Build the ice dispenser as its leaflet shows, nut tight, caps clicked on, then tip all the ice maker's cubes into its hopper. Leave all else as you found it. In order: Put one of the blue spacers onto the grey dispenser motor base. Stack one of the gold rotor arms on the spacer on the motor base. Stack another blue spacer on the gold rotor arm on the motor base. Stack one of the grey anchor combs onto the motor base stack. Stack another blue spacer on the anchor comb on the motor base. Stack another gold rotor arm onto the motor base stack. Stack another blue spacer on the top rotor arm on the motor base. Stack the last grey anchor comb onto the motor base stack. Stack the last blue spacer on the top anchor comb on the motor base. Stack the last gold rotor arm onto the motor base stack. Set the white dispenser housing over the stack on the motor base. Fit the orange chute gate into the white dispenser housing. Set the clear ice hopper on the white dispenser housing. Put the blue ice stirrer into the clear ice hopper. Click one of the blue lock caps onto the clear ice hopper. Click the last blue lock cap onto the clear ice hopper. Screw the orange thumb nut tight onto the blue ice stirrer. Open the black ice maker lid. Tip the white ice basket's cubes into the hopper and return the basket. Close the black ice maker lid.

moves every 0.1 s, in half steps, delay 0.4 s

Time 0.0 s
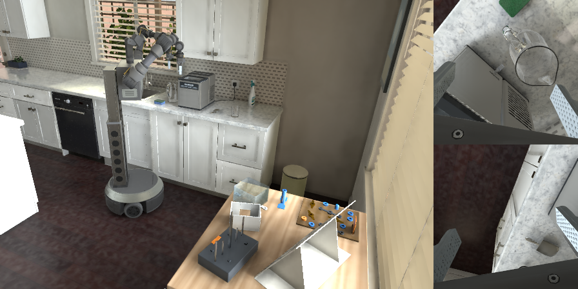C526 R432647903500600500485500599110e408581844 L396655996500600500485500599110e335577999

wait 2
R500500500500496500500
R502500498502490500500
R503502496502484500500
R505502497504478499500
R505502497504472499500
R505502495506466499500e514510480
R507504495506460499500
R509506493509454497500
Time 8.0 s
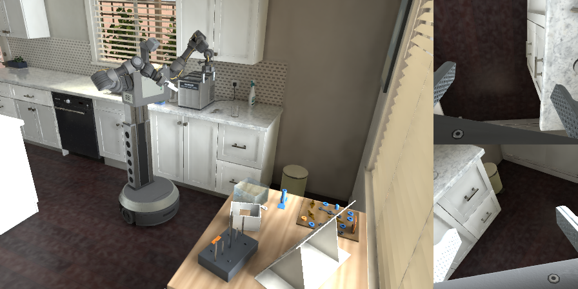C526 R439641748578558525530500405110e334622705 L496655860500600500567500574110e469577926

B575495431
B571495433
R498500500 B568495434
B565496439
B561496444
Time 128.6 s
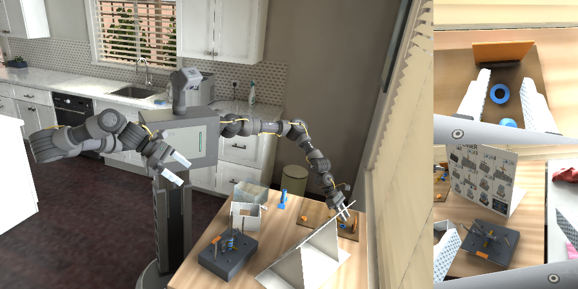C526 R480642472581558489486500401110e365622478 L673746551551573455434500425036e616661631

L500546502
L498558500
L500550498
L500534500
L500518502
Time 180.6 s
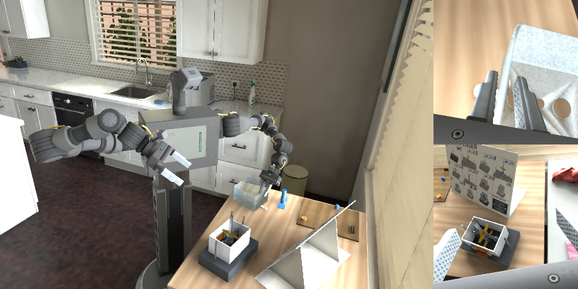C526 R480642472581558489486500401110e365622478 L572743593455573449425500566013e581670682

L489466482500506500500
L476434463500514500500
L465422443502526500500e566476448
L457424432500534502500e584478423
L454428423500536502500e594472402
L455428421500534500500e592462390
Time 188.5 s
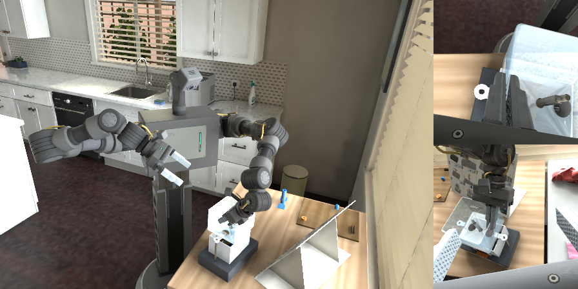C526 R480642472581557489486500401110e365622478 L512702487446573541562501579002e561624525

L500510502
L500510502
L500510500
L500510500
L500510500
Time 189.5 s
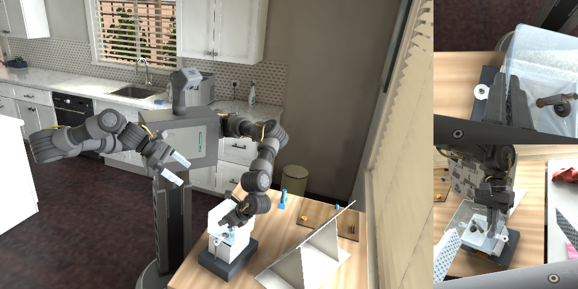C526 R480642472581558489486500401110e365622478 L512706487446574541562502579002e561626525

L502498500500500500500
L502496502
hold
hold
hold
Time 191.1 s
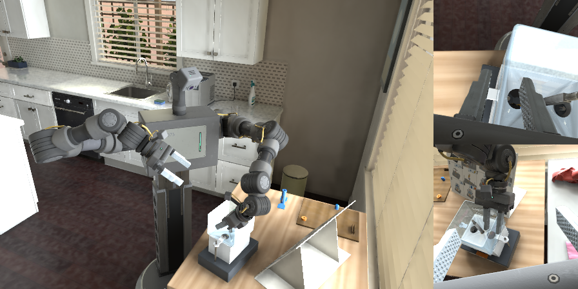C526 R480642472581557489486500401110e365622478 L512707487446573541562502579035e561627525

L568490587499472496500
L570500587501474496500
L566500586500474498500
L564502588501474496500
L566502590501474496500
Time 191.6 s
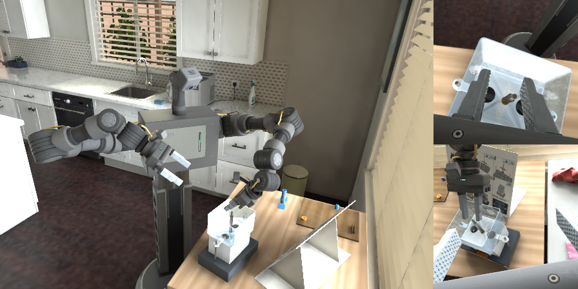C526 R480642472581557489486500401110e365622478 L521693500442576530547502588035e579617539

L568502589499476496500
L568504587499474496500
L569510585499474496500
L567516584501474496500
L565524584501474496500
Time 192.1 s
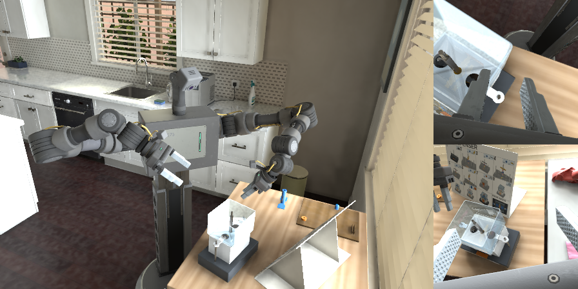C526 R480642472581557489486500401110e365622478 L540693524439578513523502597035e607619574

L565532584503474496500
L563540582503474496500
L564546580503476494500e507576617
L562550579503476494500e495584611
L564552580503474494500
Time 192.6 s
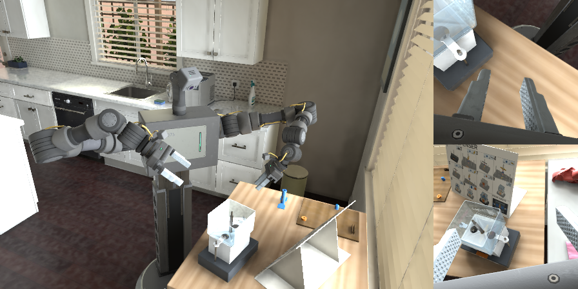C526 R480642472581557489486500401110e365622478 L557698546440580498500502600035e617630608

L564552580503474496500
L564552578503474496500
L564552578503474494500
L564550578503474494500e459534588
L564550578503474494500e455508584
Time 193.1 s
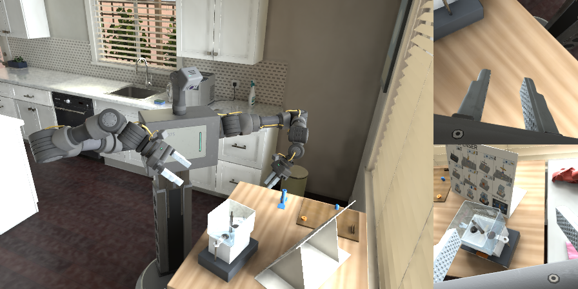C526 R480642472581557489486500401110e365622478 L572709564444582487479501598035e616646632

L565552580505474495500e457486574
L565552580503474494500e460472566
L565550580503474496500e462462554
L565550580503474494500e468470547
L562548576501474494500
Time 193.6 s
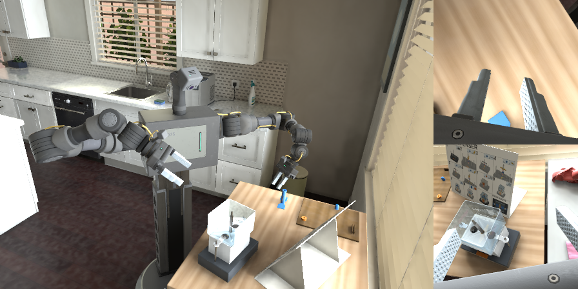C526 R480642472581557489486500401110e365622478 L589723586452584476455500589035e604657660

L544534554501482496500
L520516524
hold
L498500498
hold
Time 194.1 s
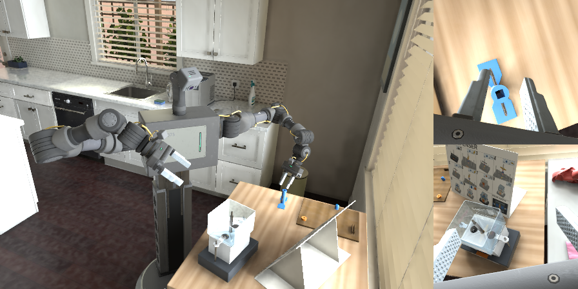C526 R480642472581558489486500401110e365622478 L604735604460586468438500578035e596651670

L498506498
L499528492502500498500
L500546490
L500550490
L501542496
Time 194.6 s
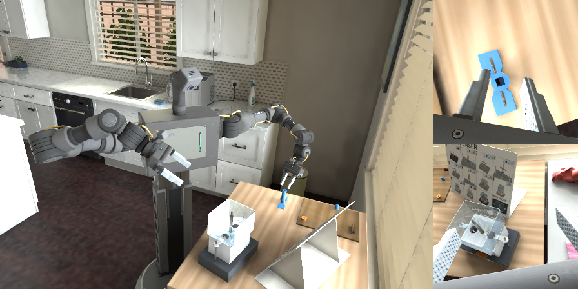C526 R480642472581558489486500401110e365622478 L605736605461586468437501578035e595651672

L500528500
L498512502
L498504502
L500500500
hold
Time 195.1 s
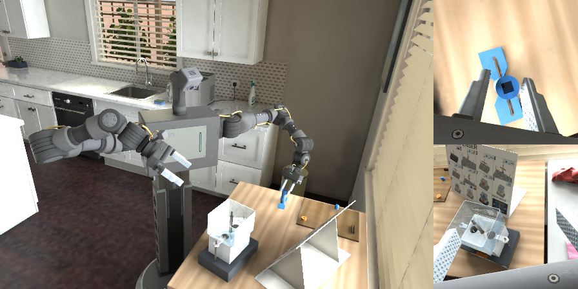C526 R480642472581558489486500401110e365622478 L605747603461587468437500578035e599652667

L500500498500500500482
L500500500
hold
hold
hold
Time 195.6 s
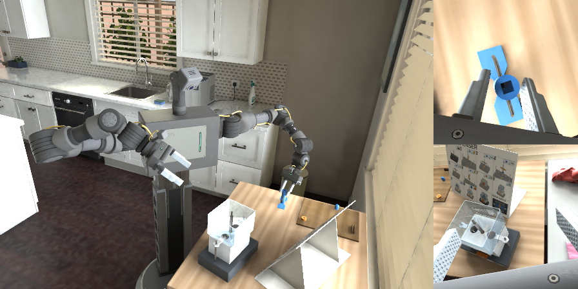C526 R480642472581558489486500401110e365622478 L605747603461587468437500578035e599652667

hold
L498496498500500500493
L489472484500500500504e495504507
L473440465500502500500e494500509
L461424445500506500500e498498498
L451426433500508500500e515496484
L446434424500508502500e521502471
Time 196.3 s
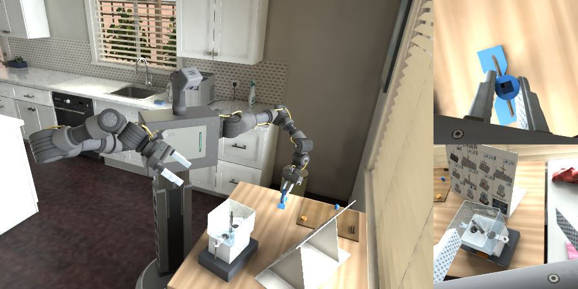C526 R480642472581558489486500401110e365622478 L605747603461587468437500578023e599652667

L446436422500506502500
L446436422500506502500
L446436422500506500500
L446436424498508500500
L444434422498508500500
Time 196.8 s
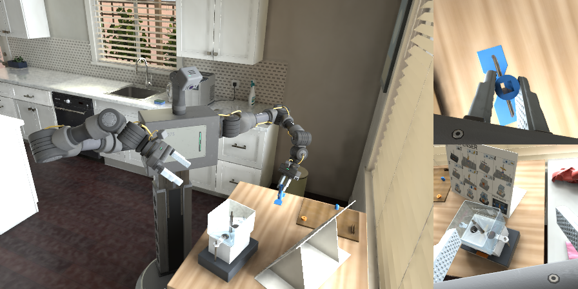C526 R480642472581557489486500401110e365622478 L595731590460587470440500580023e600652665

L446436424500506502500
L444436422500506502500
L446438424500506502500
L446436424500506500500
L446436424500506500500
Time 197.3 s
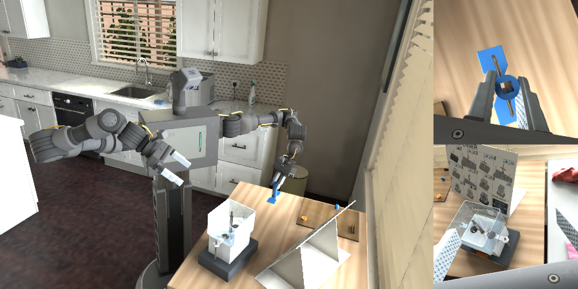C526 R480642472581558489486500401110e365622478 L581714570459587472445501584023e609651651

L446436422498508500500e514458393
L444438422498508502500
L444440422500506502500
L443448419500506500500
L441456415500506500500
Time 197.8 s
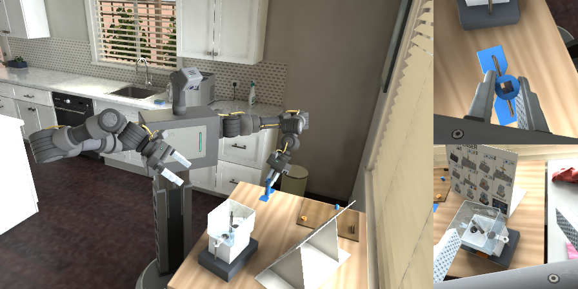C526 R480642472581558489486500401110e365622478 L566697548457587475450500587023e618643620

L438468410500506500500
L437478408500506502500
L437488408498506500500e464476390
L435494408498506500500e457476393
L435498408498506500500
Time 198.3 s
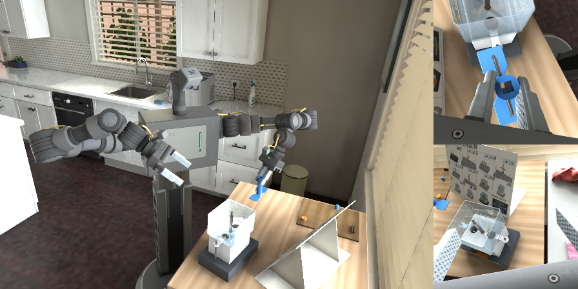C526 R480642472581558489486500401110e365622478 L553684530456587478455500589023e617635597

L438500410498506500500
L458502438498504500500
L482502473
hold
hold
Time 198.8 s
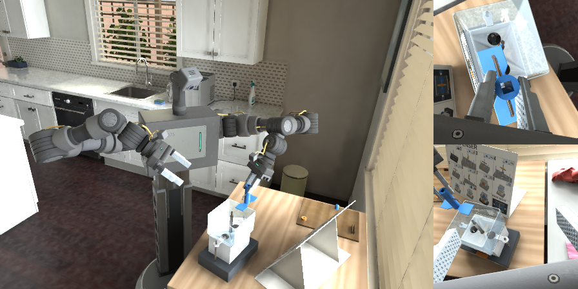C526 R480642472581558489486500401110e365622478 L535681504454587481461500592023e604628563

L503498505
hold
hold
L498500498
L500500498
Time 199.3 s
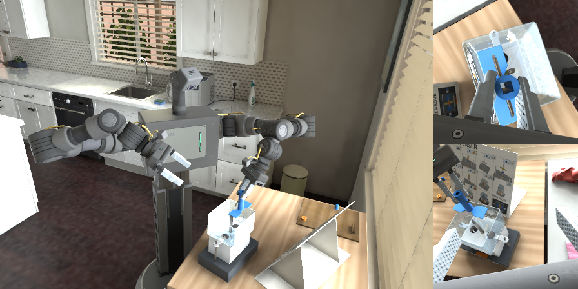C526 R480642472581558489486500401110e365622478 L531681498454587481462500592023e602628559

L500500500
hold
hold
hold
L486502502
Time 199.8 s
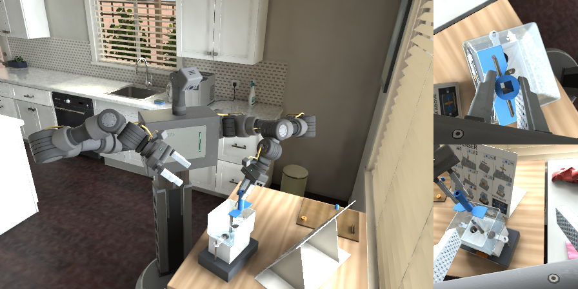C526 R480642472581557489486500401110e365622478 L531681498454587481462500592023e602628559

L473506505
L464508506502498500500
L465506504
L473508504
L483512503
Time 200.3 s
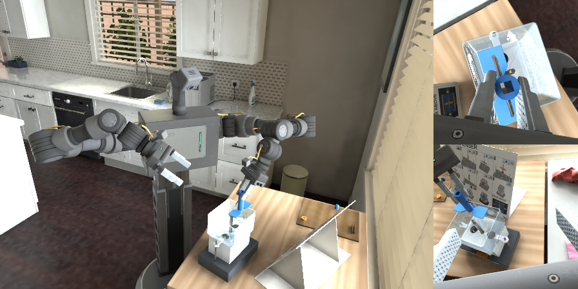C526 R480642472581558489486500401110e365622478 L530681498454587481462500592023e602628559

hold
hold
hold
L500500500
hold
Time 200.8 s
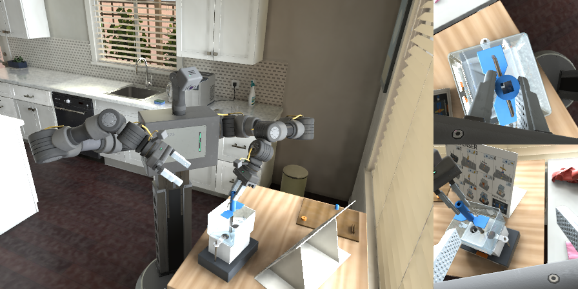C526 R480642472581557489486500401110e365622478 L523684499454587481461500592023e600629555

hold
hold
hold
L502500502
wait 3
L500502500
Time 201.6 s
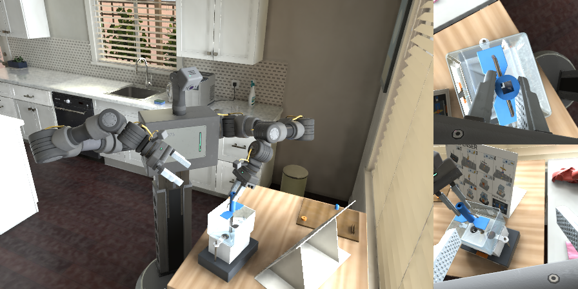C526 R480642472581558489486500401110e365622478 L523684499454587481461500592023e600629555

L500506500
L500510500
L500512500
L500512502
L500512502
L500512500
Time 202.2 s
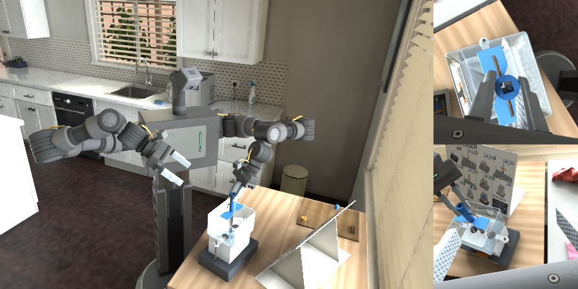C526 R480642472581558489486500401110e365622478 L523685499454587481461500592023e600630555

L500512500
L500510500
L500510500
L500510500
L498512500
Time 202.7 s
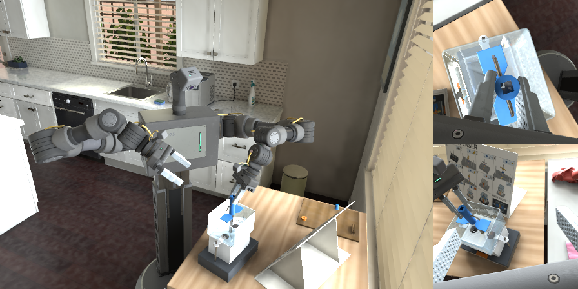C526 R480642472581558489486500401110e365622478 L523689499454587481461499592023e600632555

L498510502
hold
hold
hold
L500522500
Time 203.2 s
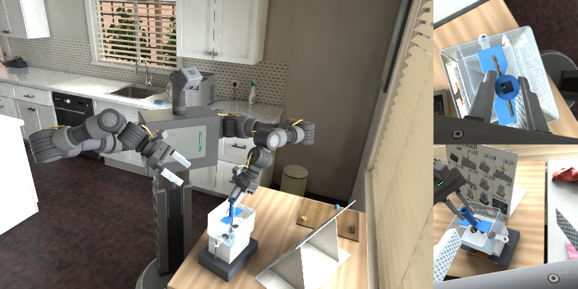C526 R480642472581558489486500401110e365622478 L523691499454587481461500592023e600634554

L500544500
L500556500
L502554500
L502554502
L500550502
L500540502
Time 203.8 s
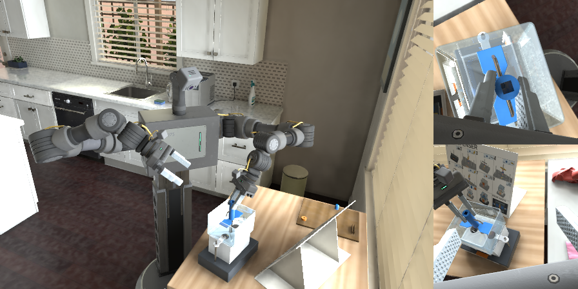C526 R480642472581557489486500401110e365622478 L523697499454587481461500592023e600639553

L500524500
L500510500e500498500
L500504500500500498513
hold
hold
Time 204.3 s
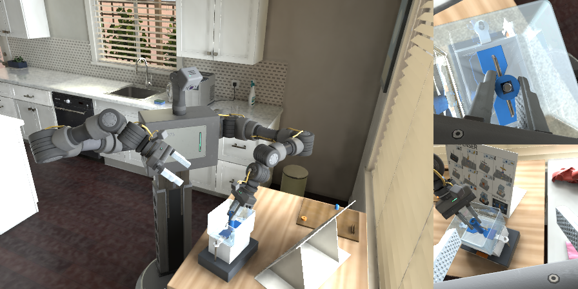C526 R480642472581558489486500401110e365622478 L523709499454587481461500592023e601646553

hold
hold
hold
hold
hold
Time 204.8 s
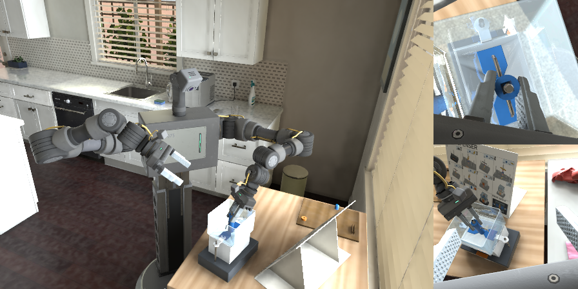C526 R480642472581557489486500401110e365623478 L523710499455587481461500592023e601645553

L500492502500500500493
L502456502500498500500
L510420504500496500500
L538416515500494498500
L570444530503492496500
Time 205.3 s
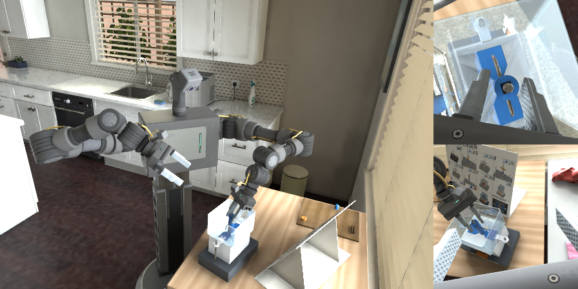C526 R480642472581557489486500401110e365623478 L523710499455587481461500592036e601645553

L595476538503490494500
L602502542503490494500
L604516542503490496500e539504582
L602518542505490497500
L602518542503488494500
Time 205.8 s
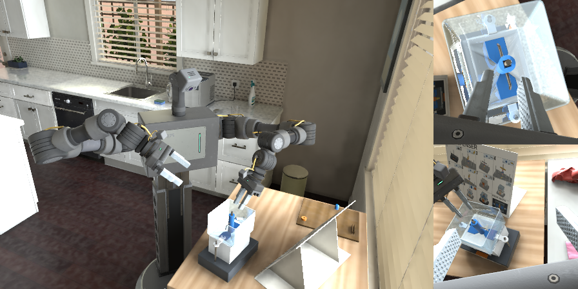C526 R479642472581557489486500401110e365623478 L532695503457588479456500590029e604637560

L602518542503488494500
L602518542503490494500
L604520542503490496500
L602524542503490494500
L600528541503490494500
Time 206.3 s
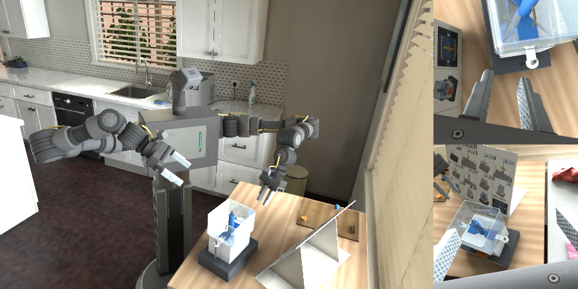C526 R480642472581558489486500401110e365622478 L558699514463590477448500585029e614638581

L599534541503490494500
L597538539505490497500e504510547
L595544538505488497500
L593548538503488494500
L593552538503490494500
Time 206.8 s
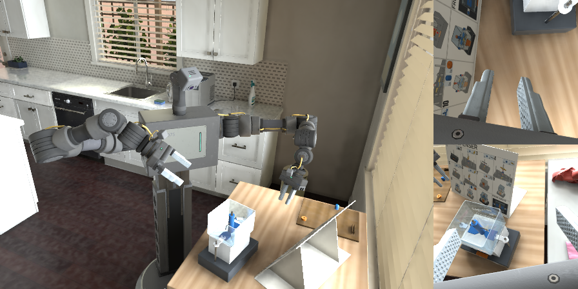C526 R480642472581558489486500401110e365622478 L585705524468592477441500581029e618642599

L591550538505490495500
L593550538505490497500
L591552538503490494500
L591552536503488494500
L591552538503488494500
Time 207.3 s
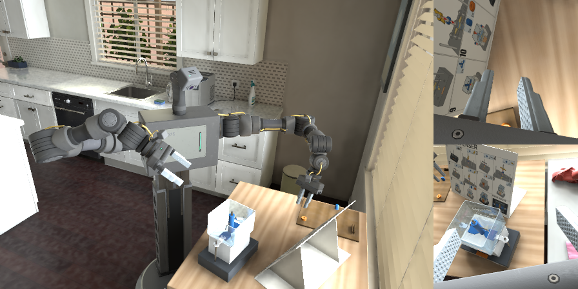C526 R480642472581558489486500401110e365622478 L611718535473594477433499574029e619647611

L593552538503490496500
L593550538503490496500
L591550536505490495500
L591552536505488495500e499510457
L591552536503488494500e499518447
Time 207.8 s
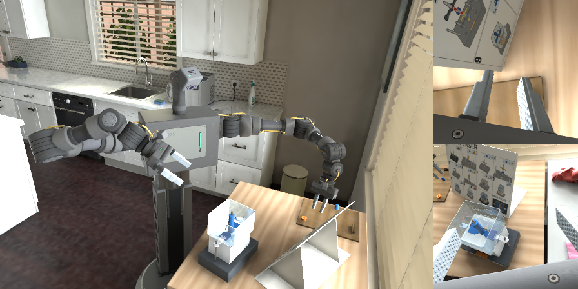C526 R480642472581557489486500401110e365622478 L635731545478595478426499567029e619651612

L588548533503490494500e493528434
L555532522503494496500
hold
L502500498
hold
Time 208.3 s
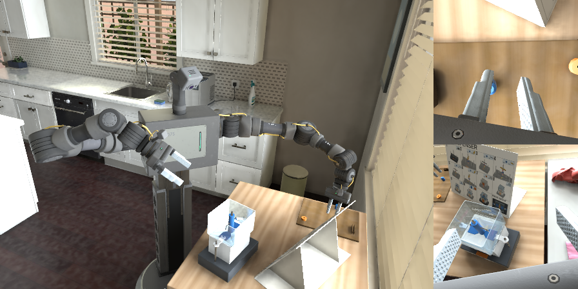C526 R480642472581557489486500401110e365622478 L656743554483596479421500561029e619654603

hold
hold
hold
L500524500
L500546500
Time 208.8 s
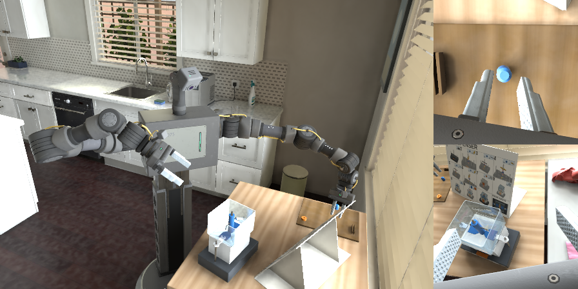C526 R480642472581557489486500401110e365622478 L661746556485597479420500559029e618657597

L498556500
L500550498e494526487
L500534498
L500518502
L500504500
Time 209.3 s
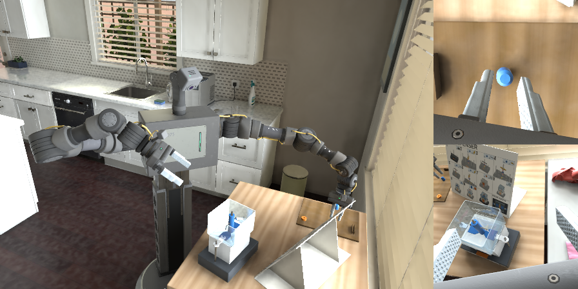C526 R480642472581557489486500401110e365622478 L661753556484597479420500560029e617662594

hold
hold
hold
L500500500500500500471
hold
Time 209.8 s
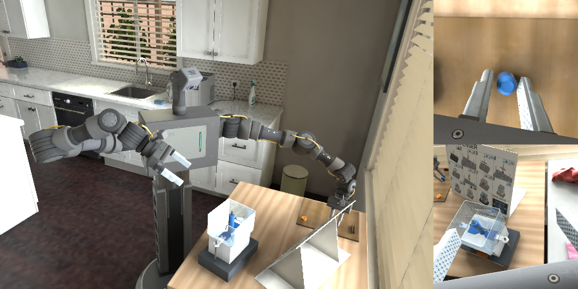C526 R480642472581558489486500401110e365622478 L661758556485597479420500559029e617664593

hold
hold
hold
hold
L483486495
L456460486500502500500
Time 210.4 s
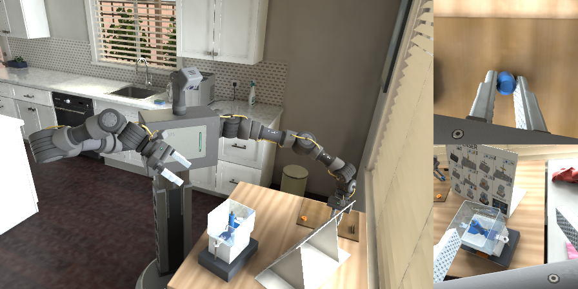C526 R480642472581558489486500401110e365622478 L661758556485597479420500559020e617664593

L426444479500506500500
L405446476500508500500
L394456470500508500500
L390464467500508502500
L390468465500508502500
L390468467500508502500
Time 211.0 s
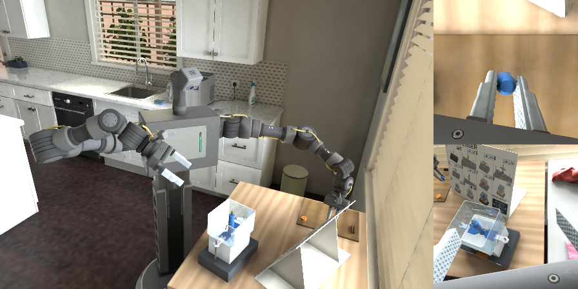C526 R480642472581558489486500401110e365622478 L653752553485597480421500561020e619658603

L390466467500508502500
L390466469500508502500
L390466467500508502500e504486478
L392468469502508502500
L392468467502508502500
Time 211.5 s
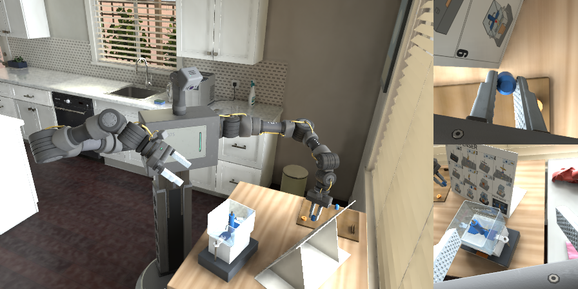C526 R480642472581558489486500401110e365622478 L626742545484597480425501566020e619653613

L392468467500508502500
L392466467500508500500
L392466469500508500500
L390466469500508500500e491482423
L392466467500508502500e484478416
